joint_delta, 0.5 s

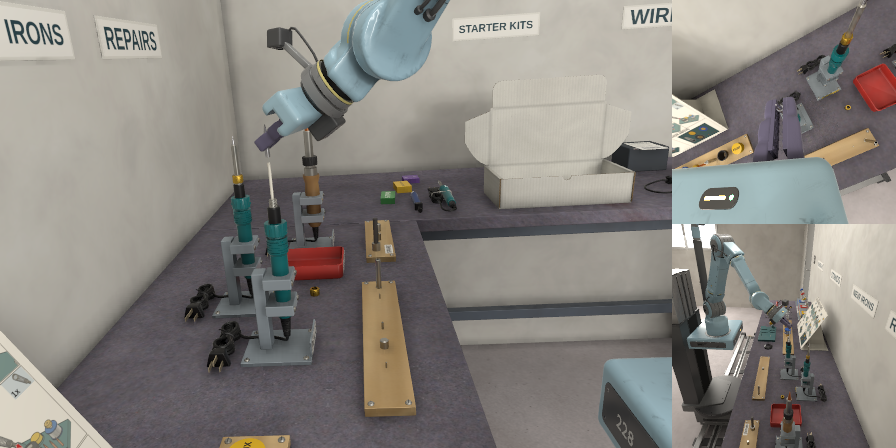R joints 42 20 5 120 122 24 30, 532 -305 308, 78 -25 -57, -30 -95 0, 5. Torso joints 482. Base. Camera 411 347 404, 6 -95 -31, -100 -4 -7

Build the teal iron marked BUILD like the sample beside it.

R492507490505514512479495 B500500500
